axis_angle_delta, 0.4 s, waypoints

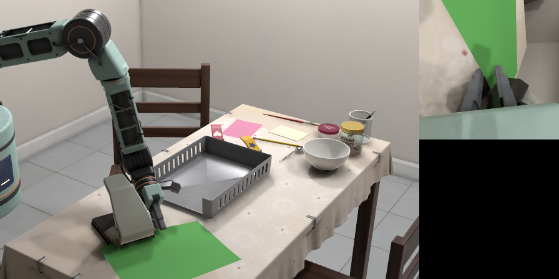R 639 148 14, 70 -41 -59, 51 -29 81, 20. Camera 1554 -1029 995, -50 76 -43, 83 56 2

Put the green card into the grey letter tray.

position: 0.4 -0.2 0.0; rotation: 0.31 0.27 0.91 0.1; gripper: 0.0
